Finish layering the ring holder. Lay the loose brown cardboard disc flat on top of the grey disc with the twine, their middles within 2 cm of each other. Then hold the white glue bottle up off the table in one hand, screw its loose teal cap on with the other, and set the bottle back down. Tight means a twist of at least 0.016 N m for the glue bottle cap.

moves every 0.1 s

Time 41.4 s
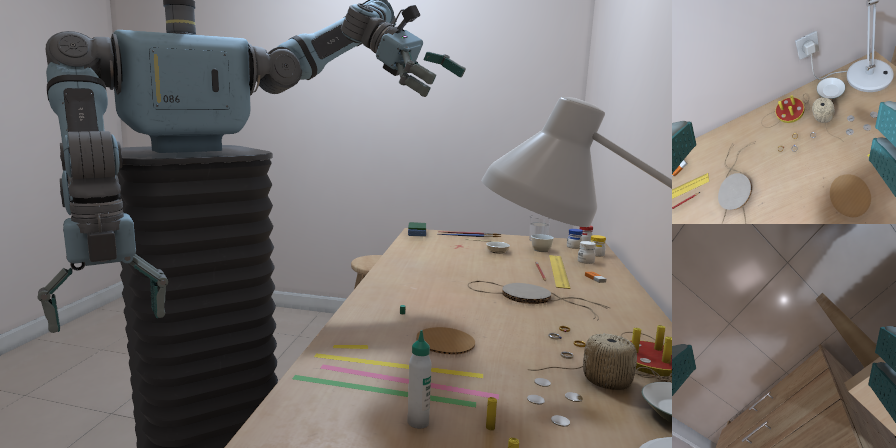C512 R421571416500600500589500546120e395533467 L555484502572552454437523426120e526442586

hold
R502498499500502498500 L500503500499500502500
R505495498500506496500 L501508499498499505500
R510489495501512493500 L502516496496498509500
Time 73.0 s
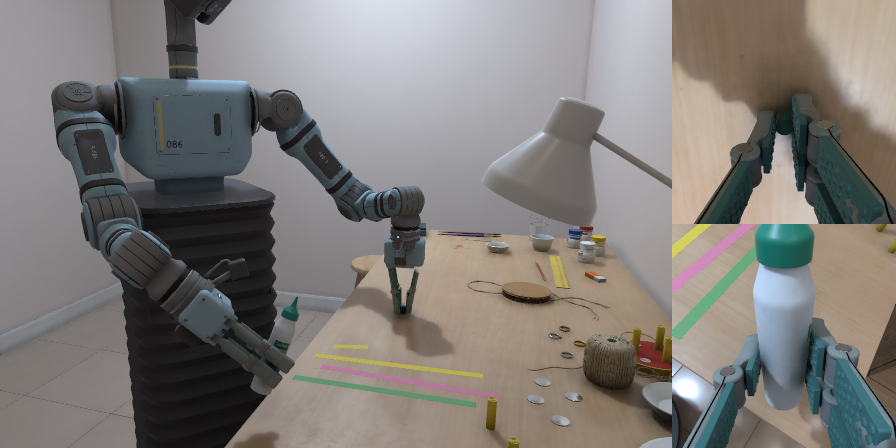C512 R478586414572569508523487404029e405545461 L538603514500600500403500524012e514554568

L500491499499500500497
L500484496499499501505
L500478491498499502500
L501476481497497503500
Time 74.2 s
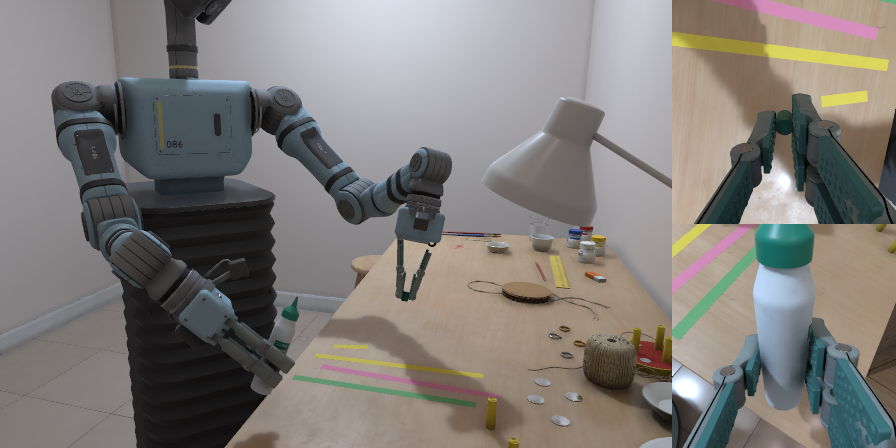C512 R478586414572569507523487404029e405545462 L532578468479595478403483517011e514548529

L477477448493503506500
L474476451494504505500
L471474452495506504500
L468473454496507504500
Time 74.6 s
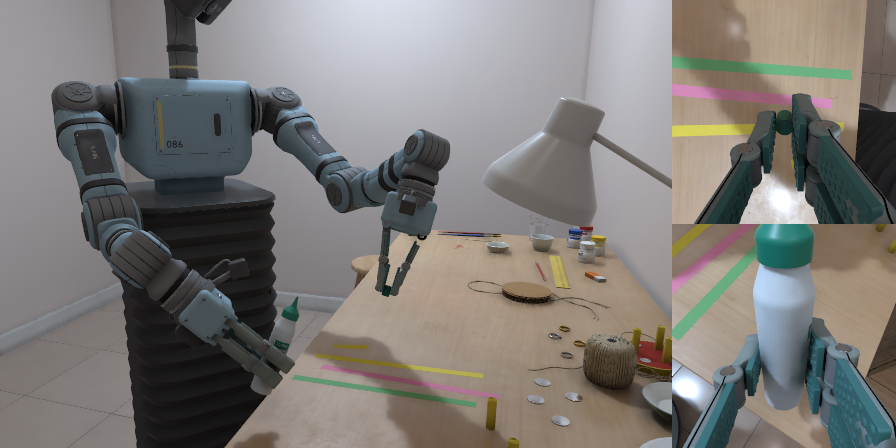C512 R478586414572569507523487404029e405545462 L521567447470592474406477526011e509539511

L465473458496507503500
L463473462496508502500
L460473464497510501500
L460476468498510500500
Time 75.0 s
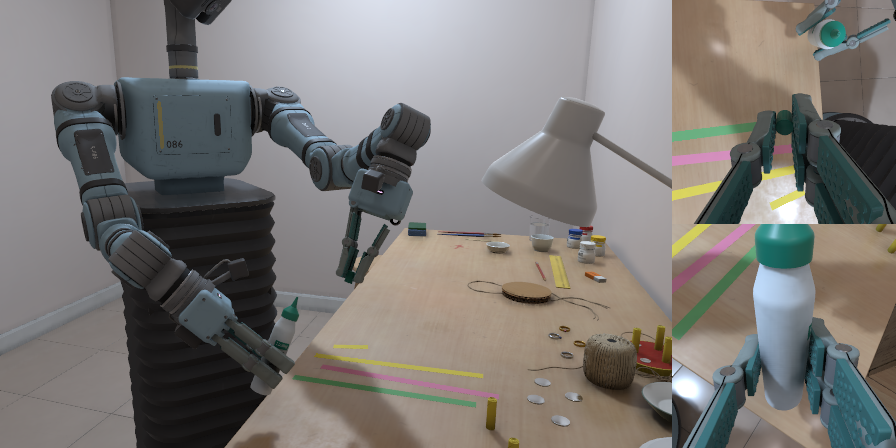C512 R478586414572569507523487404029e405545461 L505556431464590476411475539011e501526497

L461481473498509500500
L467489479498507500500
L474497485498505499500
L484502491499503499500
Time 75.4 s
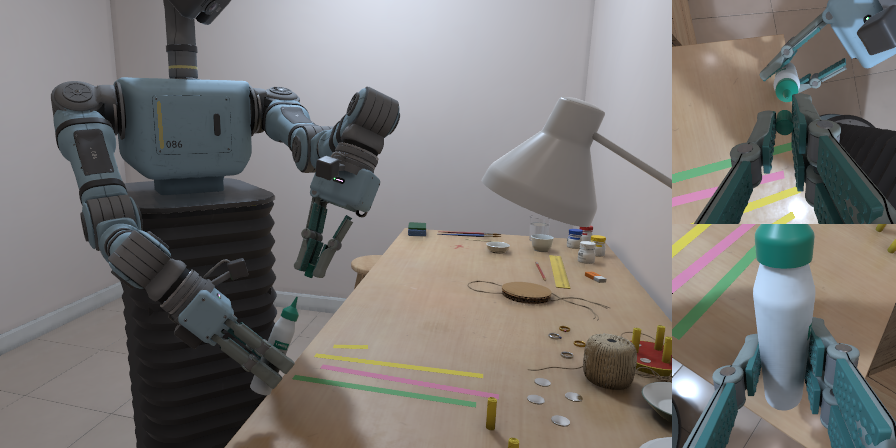C512 R478586414572569508523487404029e405545461 L492552423463590478415477547011e493516490

L493505496
L497504499
hold
hold
L500500500
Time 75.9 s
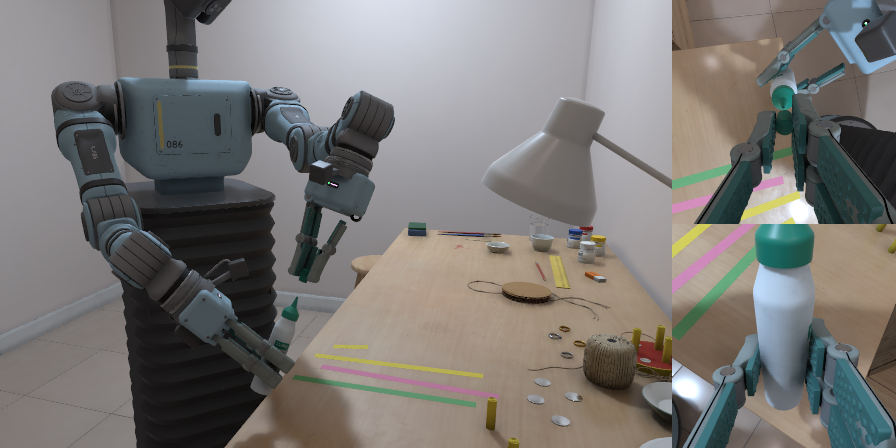C512 R478586414572569508523487404029e405545461 L491554423463590478415477548011e491517490

hold
hold
hold
L500501500
L499502499
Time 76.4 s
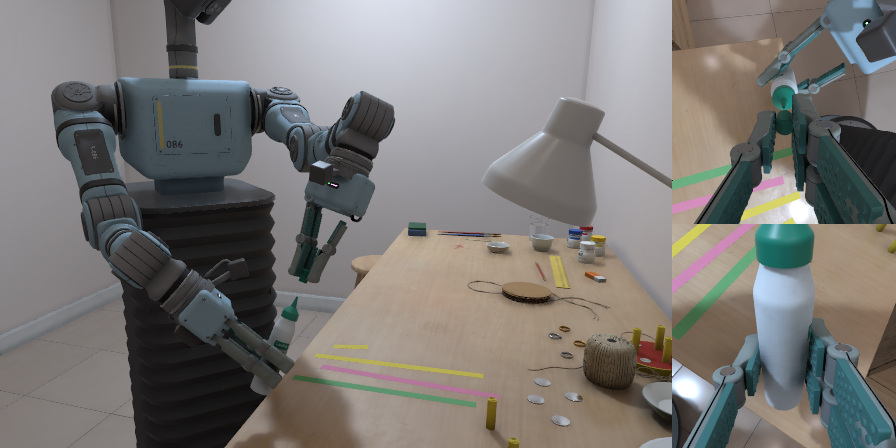C512 R478586414572569508523487404029e405545461 L491554422463590478415477548011e492516490

L499503499500501501500
L498504499
L498505499
L498505499
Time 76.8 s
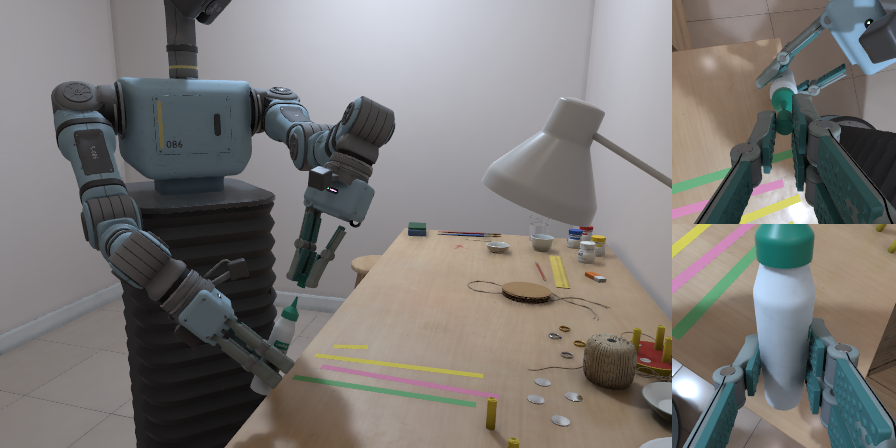C512 R478586414572569508523487404029e405545461 L490556422462590478416476548011e491516490

L498505499
L498505499
L498504499
L498504499
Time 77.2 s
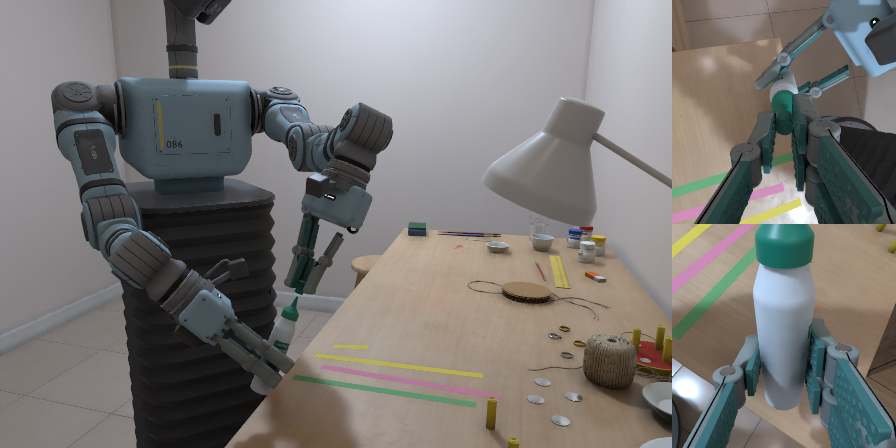C512 R478586414572569508523487404029e405545461 L490558421462590478416476548011e491516490

L498505499
L498505499
L498505499
L497504499
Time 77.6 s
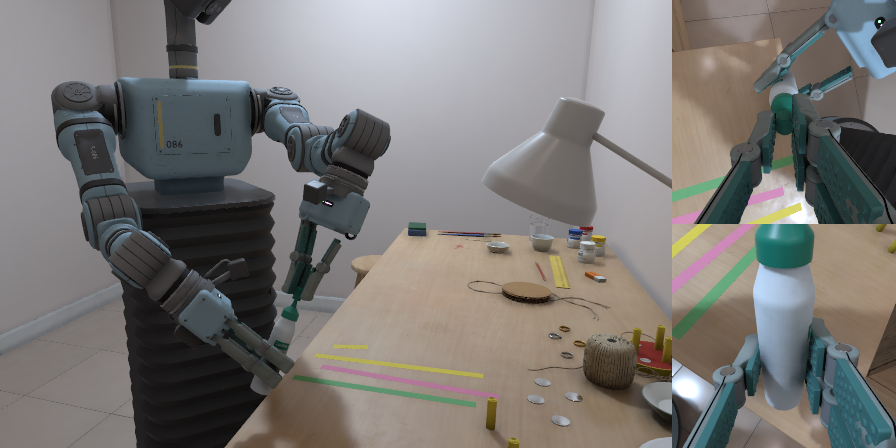C512 R478586414572569508523487404029e405545461 L489560421462590478416476548011e490516489

L497504499
L498505499
L498505499
L498504499
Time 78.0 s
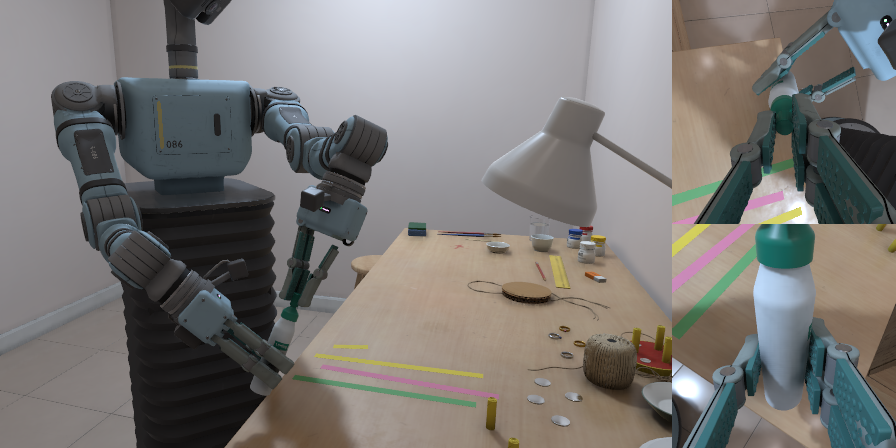C512 R478587414572569508523487403029e405545461 L488562420462590478416476548012e490517489

R500499500 L500499500
hold
hold
hold
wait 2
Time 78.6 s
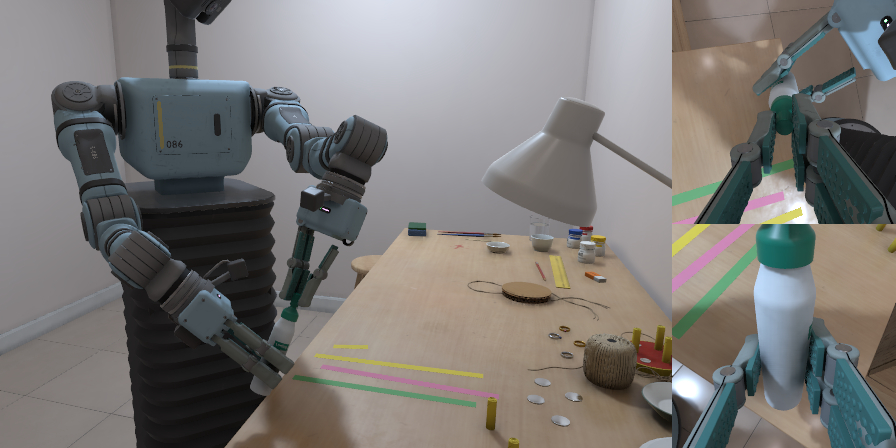C512 R478586414572569508523487404029e405545461 L488562420462590478416476548011e490517489

L499500500497507498500
L499500500493516496500
L499500500488530493500
L499500500483542490500
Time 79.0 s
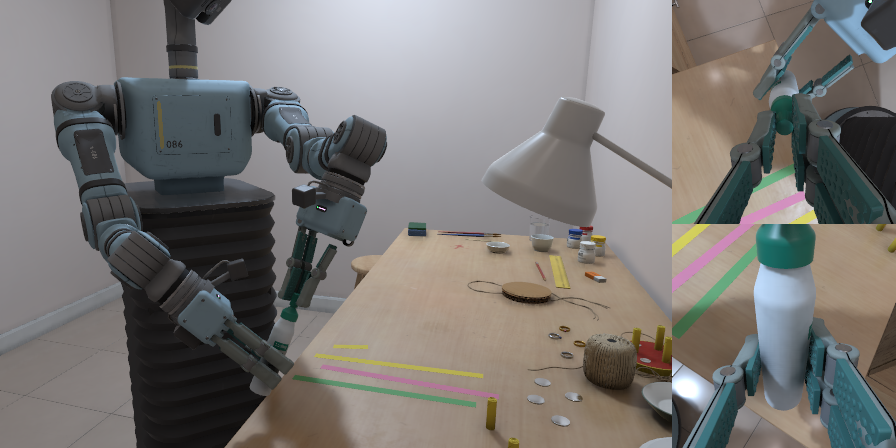C512 R478587414572568508523487404029e405545461 L488562420462590478429487569011e490516489

L499500500480547489500
L499500501480547489500
L500500501485536492500
L500500500491524495500
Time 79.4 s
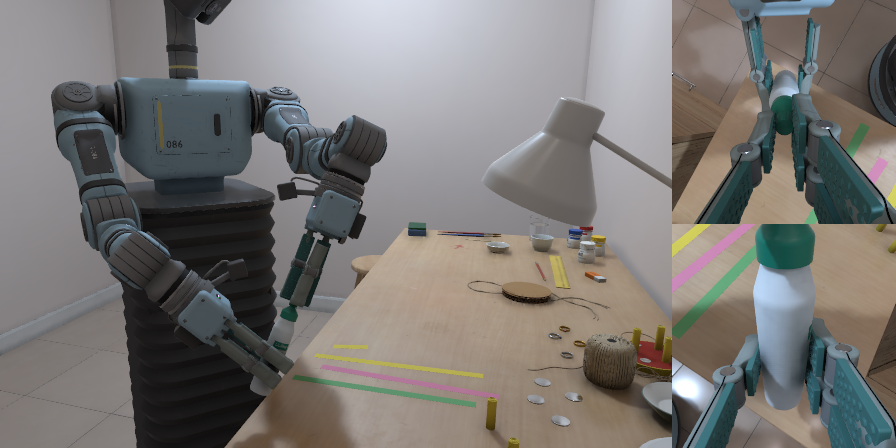C512 R478587414573568508523486404029e405545461 L488562420462590478484517597011e490517489

L500500500493517496500
L499500501493516496500
L499500501493516496500
L499500501492519495500
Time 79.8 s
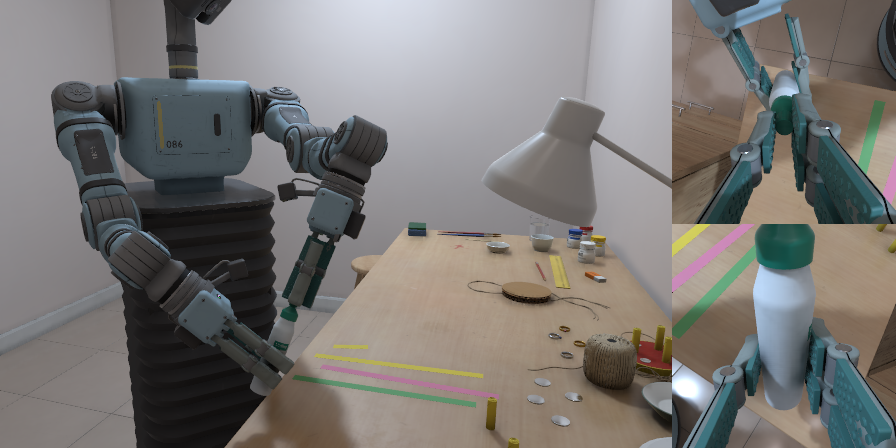C512 R478587414572569508523486404029e405545461 L488562420462590478509528596011e490517489

L499500500488530493500
L499500500483541490500
L499500501480548488500
L500500501479549488500
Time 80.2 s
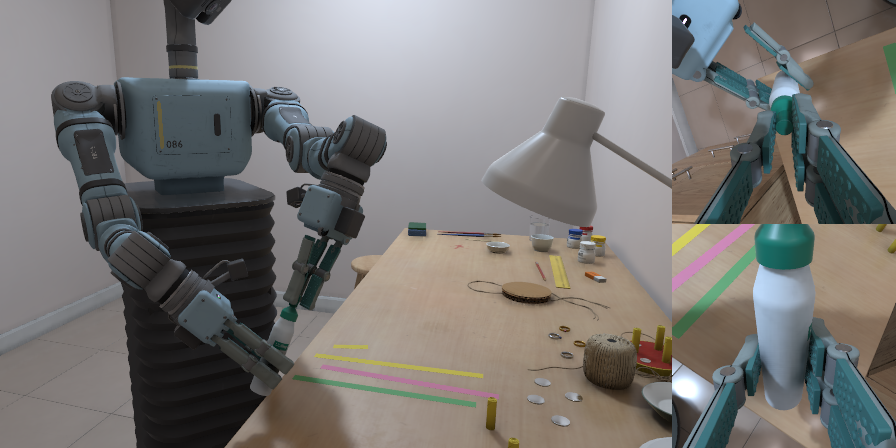C512 R478587414572568507523486404029e405545462 L488562420462590478561542567011e490517489

L499500501480548488500
L500500501480548488500
L499500500480549488500
L500500500480549488500
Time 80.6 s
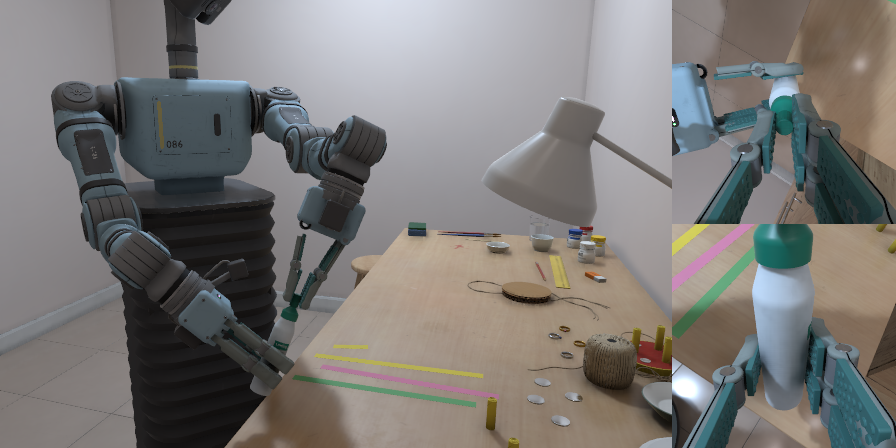C512 R478587414572569507523486404029e405545462 L487562420462590478592538498011e490516489

L500500500479550488500
L500500501479550488500
L500500501479549488500
L499500501479548488500
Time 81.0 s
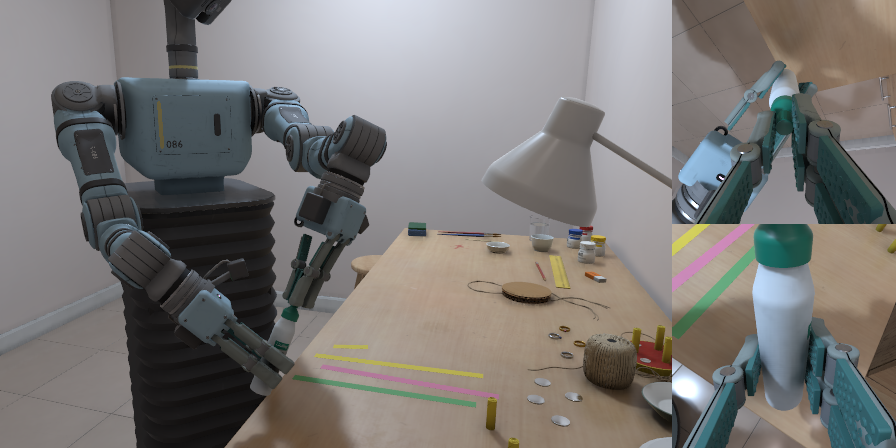C512 R478586414572569507523486404029e405545461 L488562420462590478567511427011e490516489

L499500501479548488500
L500500500480548488500
L500500500483541490500
L500500500486533492500
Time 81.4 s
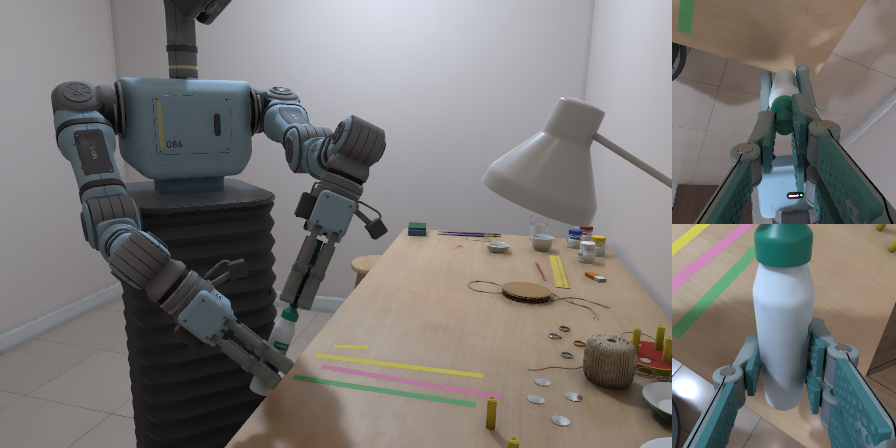C512 R478587414572569507523486404029e405545461 L487562420462590478507480402011e489517489

L500500500489526494500
L500500500491520496500
L500500500492517496500
L500500500493517496500
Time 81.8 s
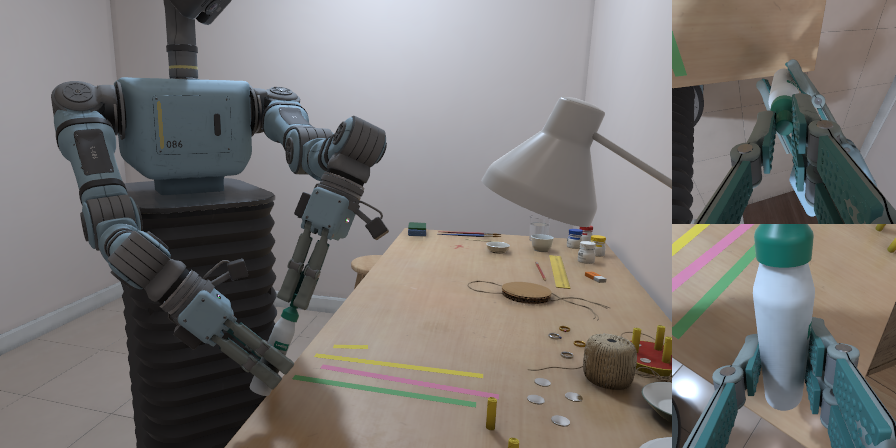C512 R478586414572569507523487404029e405545461 L488562420462590478474467409011e490517489

L500500500493517496500
L500500500492516496500
L500500500492516496500
L499500500493516496500
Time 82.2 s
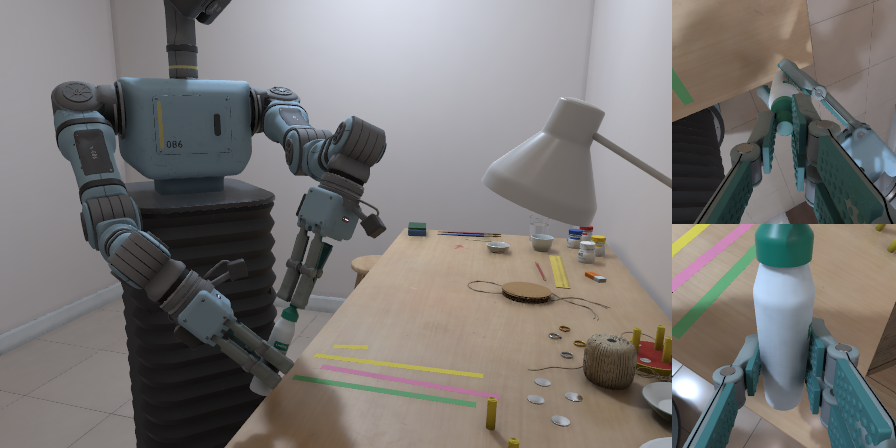C512 R478586414572569507523487404029e405545461 L488562420462590478450460423011e490518490

L499500500495513497500
L499499500497508498500
L500500500497506499500
L500500500497506499500
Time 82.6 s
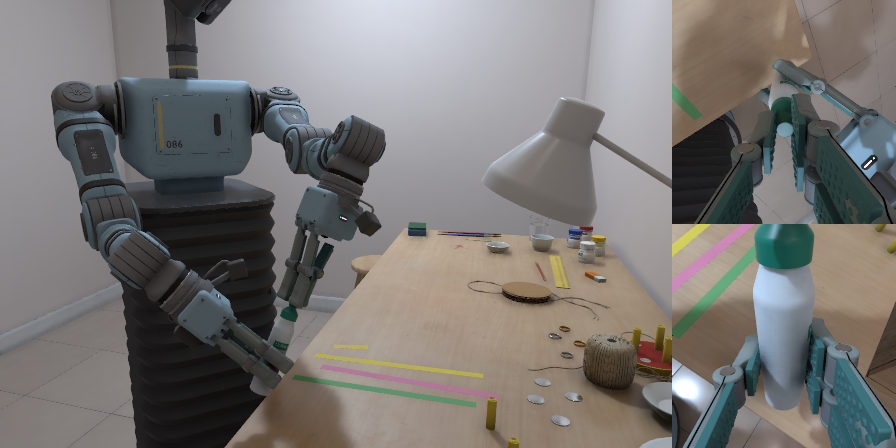C512 R478586414573568507523486404029e405545461 L487562420462590478438458433011e490517489

L500499500501498500500
hold
hold
hold
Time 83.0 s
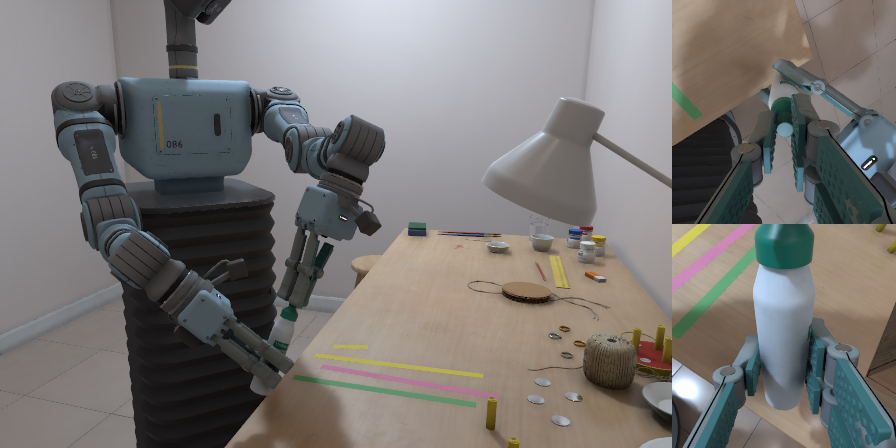C512 R478586414573568508523486404029e405545461 L487562420463590478439459432011e489517489

hold
L500500501500500500540
L500500501500500500540
L500500500500500500540
L500500500500500500536
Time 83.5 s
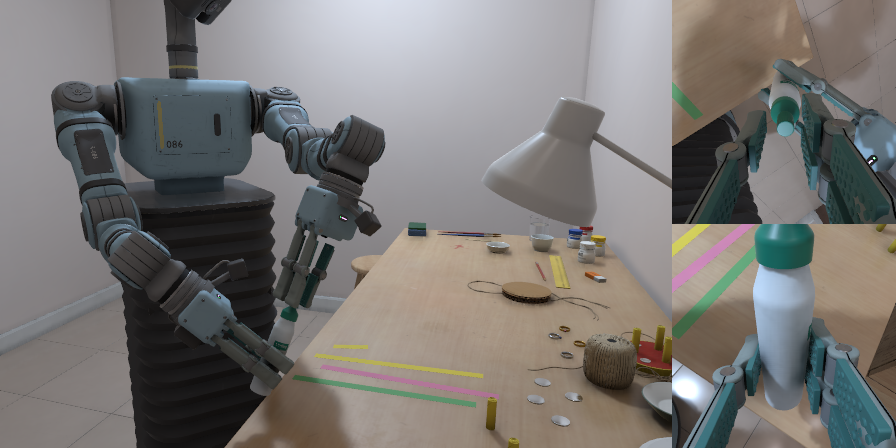C512 R478587414572568508523487404029e405545461 L487562420463590479439459432035e489517489

hold
hold
L500500500500499501500
L500500500500498502500
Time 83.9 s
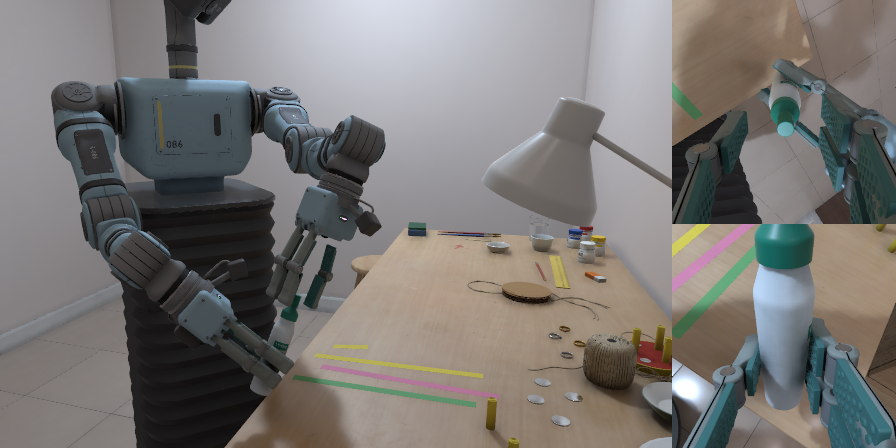C512 R478586414572569508523487404029e405545461 L488562420463590478440459432054e490517489

L501500501501495504500
L502501501502491508500
L502502501502488511500
L503503502503487511500
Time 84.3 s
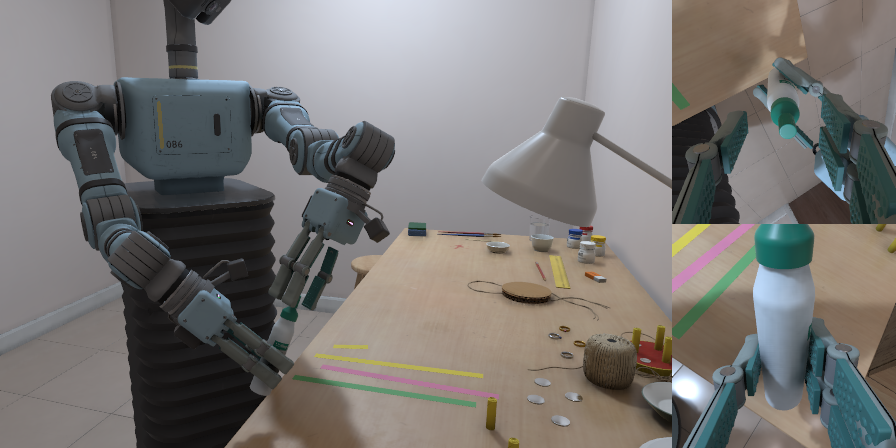C512 R478586414572568508523487404029e405545461 L488563420456586475453455424054e492518491

L502504502503487512500
L501504501504486513500
L501504501504486513500
L501505501504487512500
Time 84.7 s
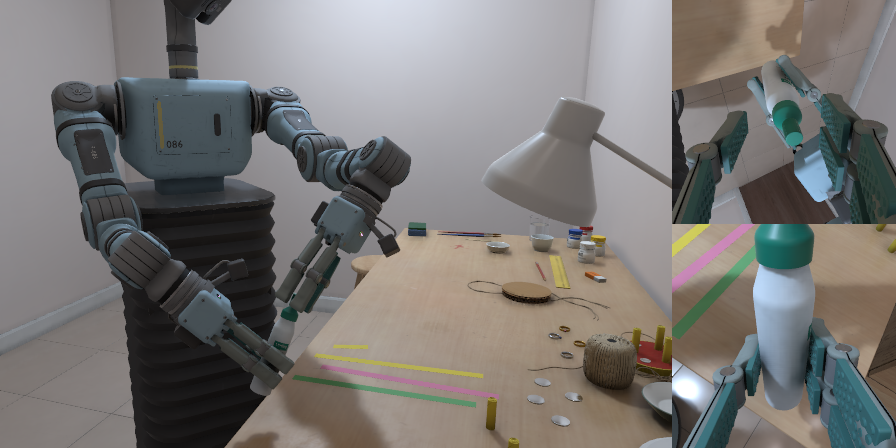C512 R478586414572569508523487404029e405545461 L489564421447579470478453414054e495522493

L501505501504487512500
L499505500505487513500
L499505500505487513500
L499505500506487513500
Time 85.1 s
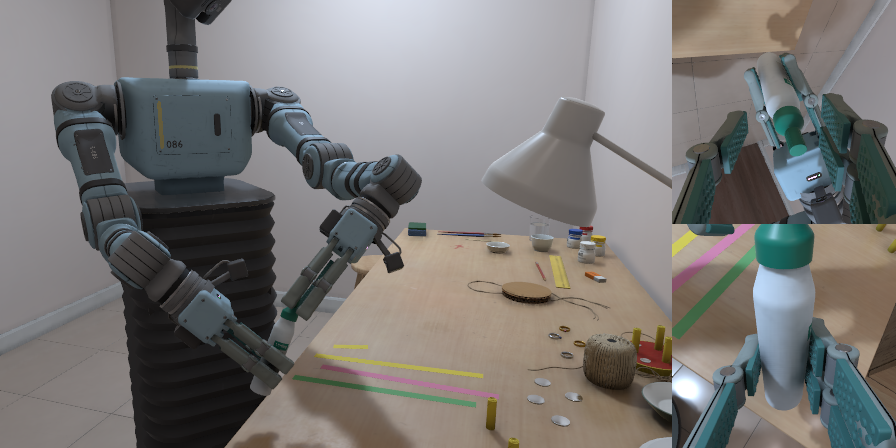C512 R478586414572569508523487404029e405545461 L489567421439571465503458409054e497525495

L498505500506487512500
L498506499506487512500
L497506499505488513500
L496506499505488513500
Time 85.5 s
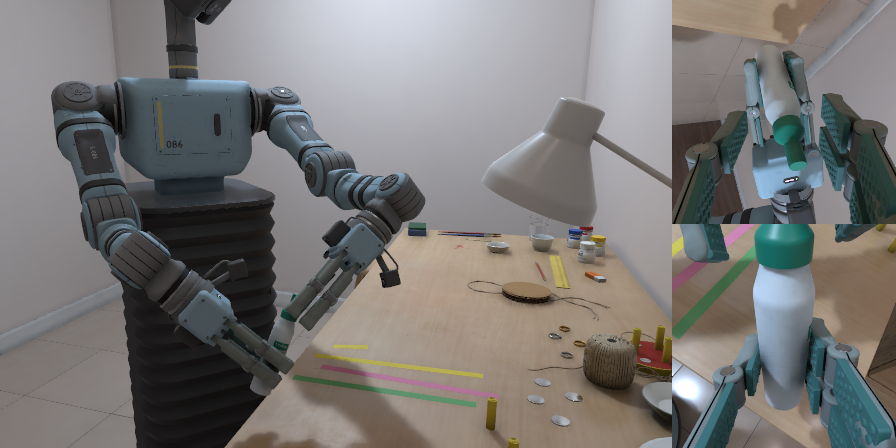C512 R478586414572569508523487404029e405545461 L488569421434562459527469409054e498529498

L496506498506488513500
L495506498506488513500
L495506498507488513500
L495505497507489513500
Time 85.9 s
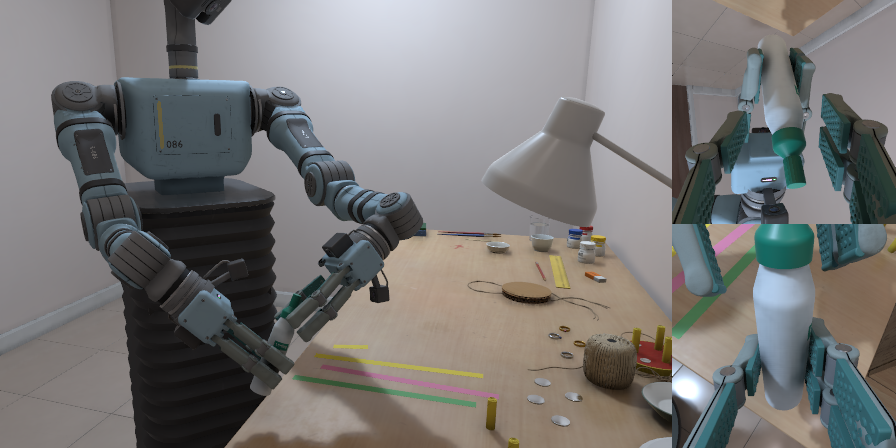C512 R478587414572569508523487404029e405545461 L486572420431554452548484414054e498534500

L494505497506489513500
L494505497506489513500
L495505497506491512500
L496503497504493508500
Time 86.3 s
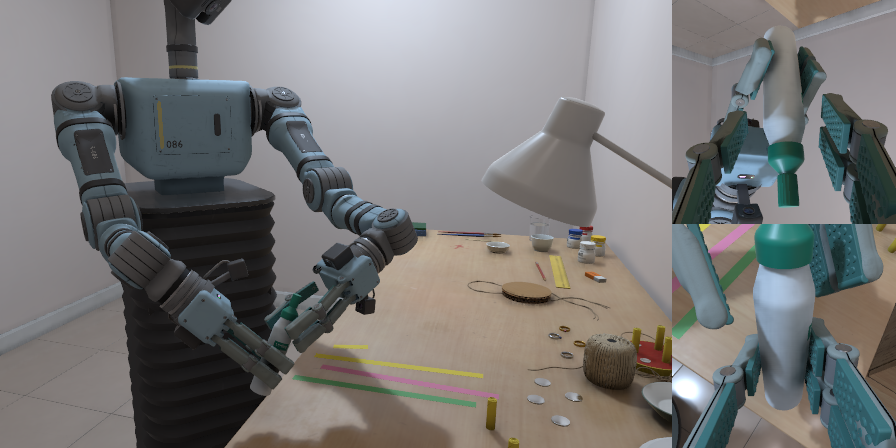C512 R478586414572569508523487404029e405545461 L484574418429545446562503421054e497537502

L497502499503495505500
L498501500501498502500
hold
hold
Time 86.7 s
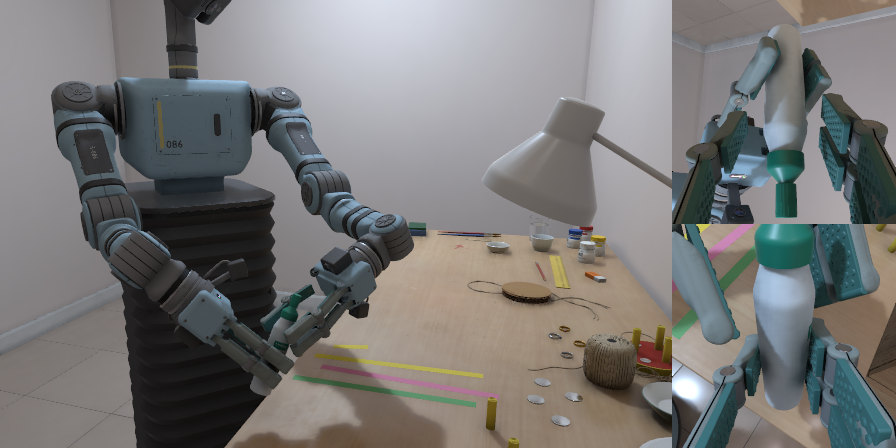C512 R478586414572569508523487404029e405545461 L483575418429543444565508424054e496539503

L500500500500500500472
hold
hold
hold
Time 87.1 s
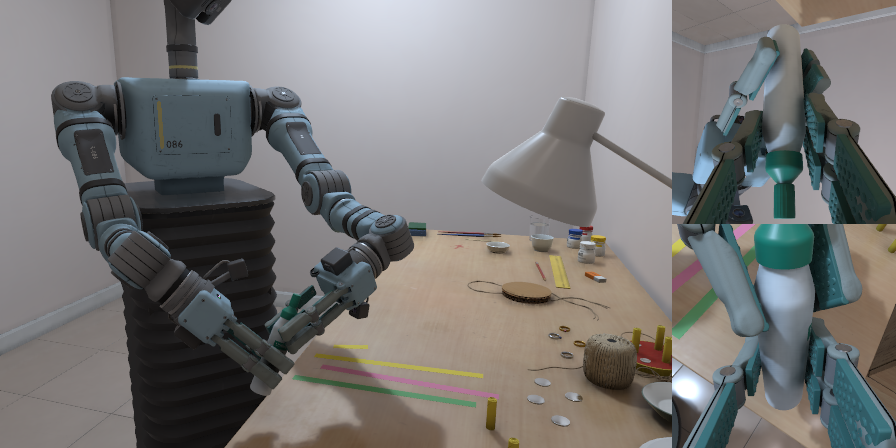C512 R478587414572569508523487404029e405545461 L483575418429543444565508424030e496539502

hold
hold
R500500500500500500540 L500499501500500500496
R500500500500500500540
R500500500500500500540
